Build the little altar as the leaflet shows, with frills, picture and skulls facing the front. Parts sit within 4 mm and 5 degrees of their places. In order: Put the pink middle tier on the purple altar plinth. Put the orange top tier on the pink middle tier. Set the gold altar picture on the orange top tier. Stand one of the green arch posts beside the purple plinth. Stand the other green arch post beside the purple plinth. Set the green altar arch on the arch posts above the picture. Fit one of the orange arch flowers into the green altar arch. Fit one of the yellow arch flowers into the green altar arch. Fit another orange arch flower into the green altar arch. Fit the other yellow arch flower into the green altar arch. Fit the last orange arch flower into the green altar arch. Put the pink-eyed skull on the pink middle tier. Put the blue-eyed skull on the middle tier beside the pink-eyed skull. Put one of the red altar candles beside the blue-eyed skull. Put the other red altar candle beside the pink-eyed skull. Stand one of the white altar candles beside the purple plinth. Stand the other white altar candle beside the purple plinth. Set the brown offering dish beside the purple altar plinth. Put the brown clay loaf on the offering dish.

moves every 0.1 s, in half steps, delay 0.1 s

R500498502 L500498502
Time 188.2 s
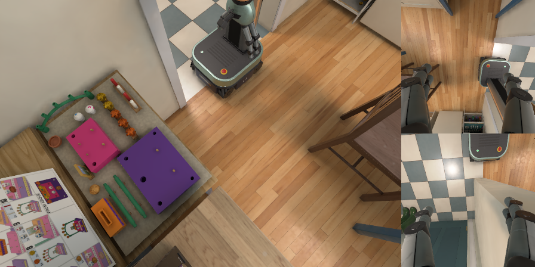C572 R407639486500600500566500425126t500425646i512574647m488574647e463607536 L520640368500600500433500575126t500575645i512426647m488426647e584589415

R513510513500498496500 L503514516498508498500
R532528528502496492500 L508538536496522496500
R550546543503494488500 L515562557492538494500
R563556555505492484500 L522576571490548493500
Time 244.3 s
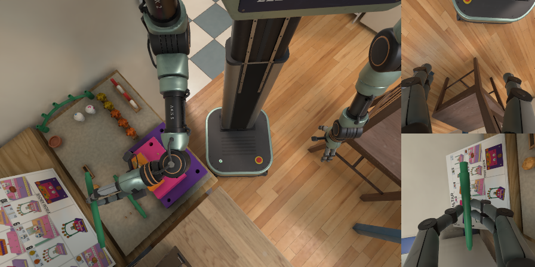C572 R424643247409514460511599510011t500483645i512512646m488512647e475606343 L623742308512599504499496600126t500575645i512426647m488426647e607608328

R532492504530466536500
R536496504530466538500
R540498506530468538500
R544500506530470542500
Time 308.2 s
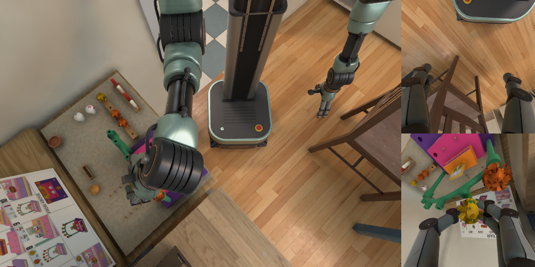C572 R453626257443582499520513403012t500487644i512517646m488515645e485596335 L627742361512599504500496600126t500575645i512426647m488426647e612608381

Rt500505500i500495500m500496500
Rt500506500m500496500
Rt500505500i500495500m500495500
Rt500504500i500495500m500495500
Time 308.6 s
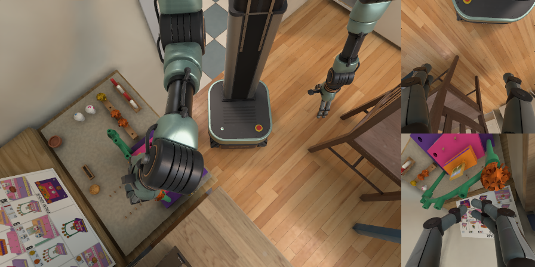C572 R453626257443582499520513403005t500491646i512513647m488512646e485596335 L627742361512599504500496600126t500575645i512426647m488426647e612608381

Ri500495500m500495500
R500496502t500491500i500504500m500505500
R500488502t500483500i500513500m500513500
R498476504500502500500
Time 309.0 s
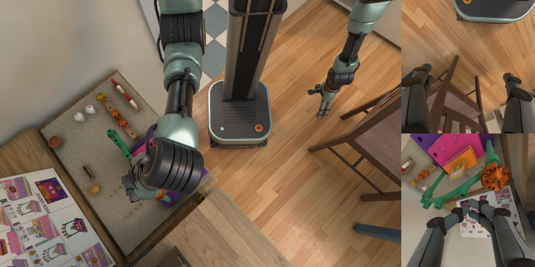C572 R453626257443582499520513403000t500493646i512509647m488508646e485596335 L627742361512599504500496600126t500575645i512426647m488426647e612608381

R494468504494508498500m500509500
R490468505484518493500
R484478507473528487500
R478486509467538486500
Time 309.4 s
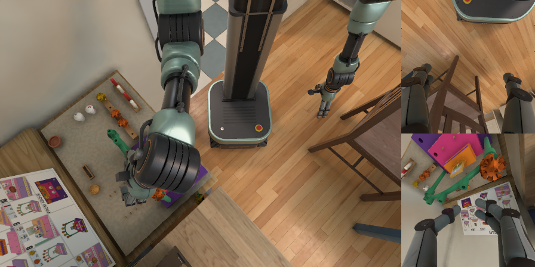C572 R452621257445583498515508401026t500478646i512521647m488521646e484595334 L627742361512599504500496600126t500575645i512426647m488426647e612608381

R477492511465542484500
R478492509463542484500
R480492509463542484500
R481492511463542484500
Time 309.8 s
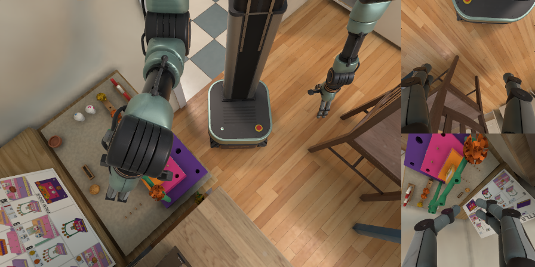C572 R448619259452588491486483402027t500477646i512521647m488521646e476597338 L627742361512599504500496600126t500575645i512426647m488426647e612608381

R481492515463542482500
R485496523467542480500
R494502536471542474500
R503510550476538469500
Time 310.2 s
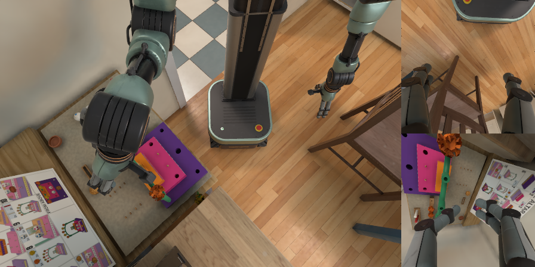C572 R445618261459590482455463418027t500477646i512522647m488521646e466599344 L627742361512599504500496600126t500575645i512426647m488426647e612608381

R511514556484532469500
R515514549493522474500
R510508530497510484500
R505502512500504494500
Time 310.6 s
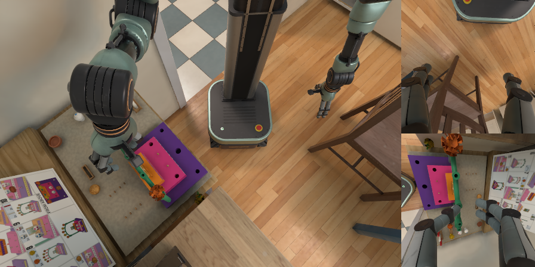C572 R447620271473594478432465436027t500477646i512522647m488521646e455599355 L627742361512599504500496600126t500575645i512426647m488426647e612608381

hold
hold
R500516502
R500532502
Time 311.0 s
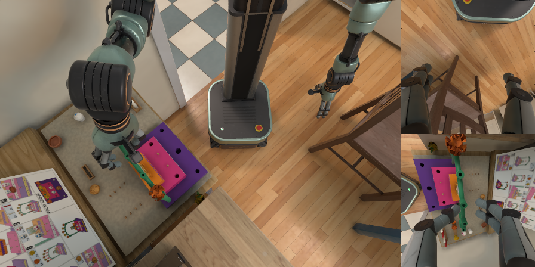C572 R448621272475594478430467437027t500477646i512522647m488521646e454599356 L627742360512599504500496600126t500575645i512426647m488426647e612608381

R500542502
R502540502
R502534502
R500522502
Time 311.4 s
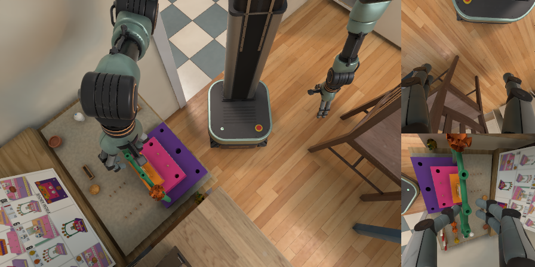C572 R448629272475595479430467437027t500477646i512522647m488521646e456601359 L627742361512599504500496600126t500575645i512426647m488426647e612608381

R500510502
hold
hold
R500498502
hold
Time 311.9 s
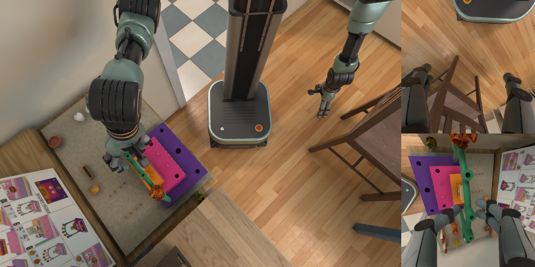C572 R448632272475594479430467437027t500477646i512522647m488521646e457601360 L627742361512599504500496600126t500575645i512426647m488426647e612608381

Rt500509500i500491500m500492500
Rt500503499i500498499m500498499
Rt500510497i500492498m500492498
Rt500505500i500495500m500495500
Rt500503501i500497501m500497501
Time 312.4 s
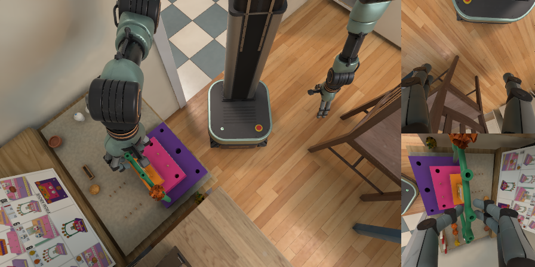C572 R447632272475594479430467437014t500485644i512516646m488516645e456601360 L627742361512599504500496600126t500575645i512426647m488426647e612608381

Rt500502501i500497501m500498501
Rt500503499i500498499m500498499
Rt500511495i500491496m500492497
Rt500518491i500486494m500487494
Rt500516492i500488495m500488495
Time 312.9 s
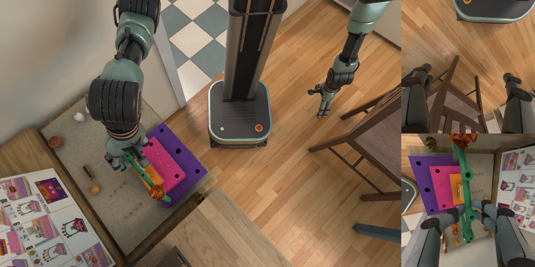C572 R447632272475594479430467437008t500487645i512513646m488513646e456601360 L627742361512599504500496600126t500575645i512426647m488426647e612608381

R498498500500500498500i500487495m500488495
R494498496502500496500
R490496493504500494500
R487498491506500494500
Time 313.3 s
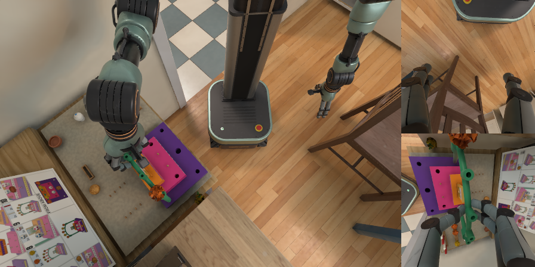C572 R447632271476595479429468437006t500489644i512512646m488512645e455601359 L627742361512599504500496600126t500575645i512426647m488426647e612608381

R487498491506500496500
R487498491506500496500
R488498493506500494500
R488498493504500494500
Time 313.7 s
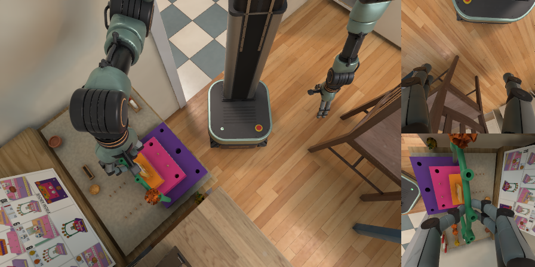C572 R444632269480596483428474436006t500489644i512512646m488512645e453598355 L627742361512599504500496600126t500575645i512426647m488426647e612608381

R492498494504500496500
hold
R500498500
hold
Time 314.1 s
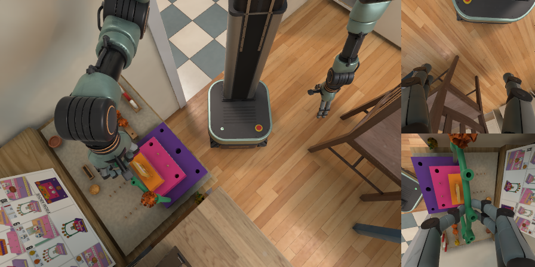C572 R443632268483598486427478435006t500489644i512512646m488512645e451597353 L627742361512599504500496600126t500575645i512426647m488426647e612608381

hold
Rt500507497i500493498m500494498
Rt500501500i500499500m500499500
Rt500499500i500501500m500501500
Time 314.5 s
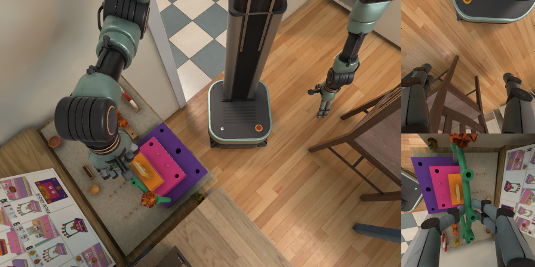C572 R443632268483597486427478435007t500488644i512512646m488512646e451597353 L627742361512599504500496600126t500575645i512426647m488426647e612608381

Rt500498500i500503500m500503500
Rt500497500i500504500m500504500
Rt500491500i500509500m500509500
Rt500485500i500514500m500513500
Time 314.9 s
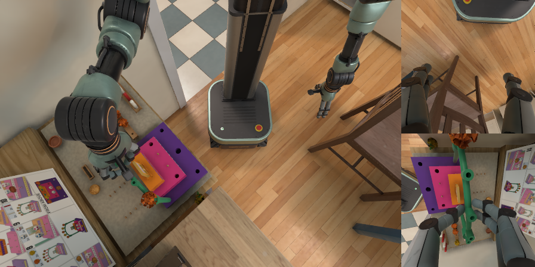C572 R443632268483597486427478435013t500485645i512516646m488516646e451597353 L627742361512599504500496600126t500575645i512426647m488426647e612608381

hold
Rt500492500m500508500
Rt500496501m500504501
hold
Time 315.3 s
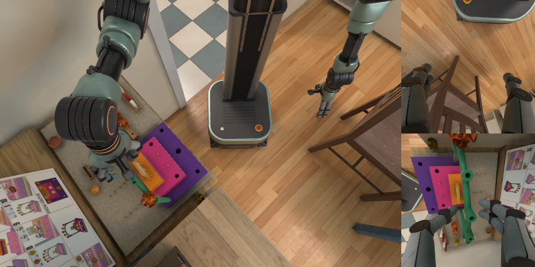C572 R443632268483598486427478435039t500471645i512528646m488528646e451597353 L627742361512599504500496600126t500575645i512426647m488426647e612608381

hold
R500490502
R502478504
R504460508500498500500
R507446514500496500500
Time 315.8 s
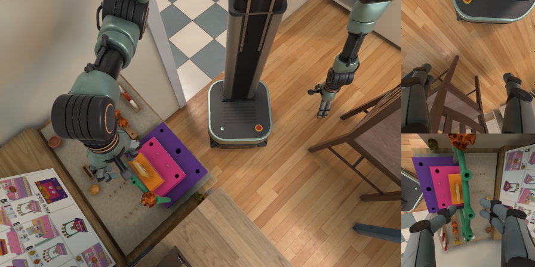C572 R443630268483597485427478435042t500470646i512529646m488529647e451596352 L627742361512599504500496600126t500575645i512426647m488426647e612608381

R509446526500484504500
R512456545502466508500
R515484561505452510500
R516516567505448510500
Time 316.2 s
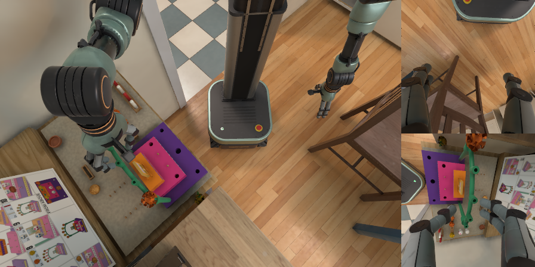C572 R445620274482597483440476424042t500470646i512529646m488529647e447595355 L627742360512599504500496600126t500575645i512426647m488426647e612608381

R516538567504448508500
R516546567507446510500
R515544563507448510500
R515544563505448510500
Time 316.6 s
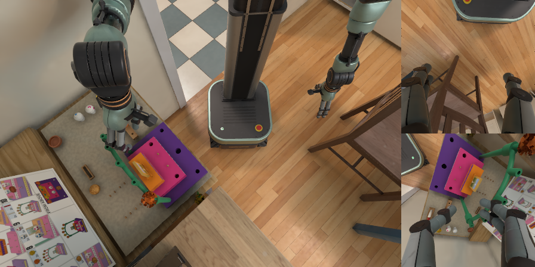C572 R448628287482596480475476406042t500470646i512529646m488529647e442596370 L627742361512599504500496600126t500575645i512426647m488426647e612608381

R515540559502452508500
R513532551502460506500
R508520536502474504500
R503508516502488502500
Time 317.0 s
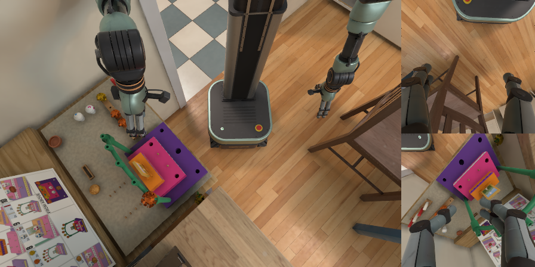C572 R451635298484596477506477403042t500470646i512529646m488529647e438594385 L627742361512599504500496600126t500575645i512426647m488426647e612608381

hold
hold
hold
B503500505
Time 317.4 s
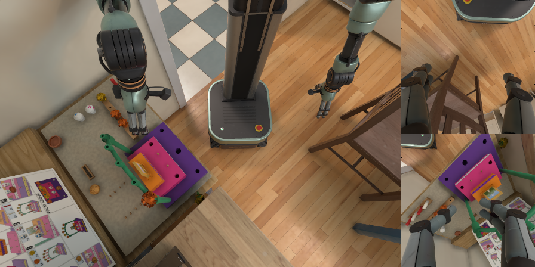C572 R451636299484596477509478403042t500470646i512529646m488529647e438593387 L627742361512599504500496600126t500575645i512426647m488426647e612608381

B511499519
B521498537
B530497552
B534497558
